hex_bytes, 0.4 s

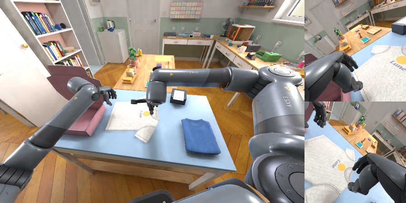R -4 427 394, 0 100 0, -2 0 100, 39, tips 17 19 123, 26 74 125, 6 75 124, -15 75 121. L -258 439 483, 15 99 5, -12 7 -99, 42, tips 17 -18 124, 26 -76 125, 6 -76 124, -15 -76 121. Base. Head -14 43. Camera 578, 0 68 73, 100 0 0

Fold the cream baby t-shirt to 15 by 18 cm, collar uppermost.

80080080080080080098A80080080080080080080080080080080080092373981E7396AE6618FD800800800800800800800800800800800800800800800800800
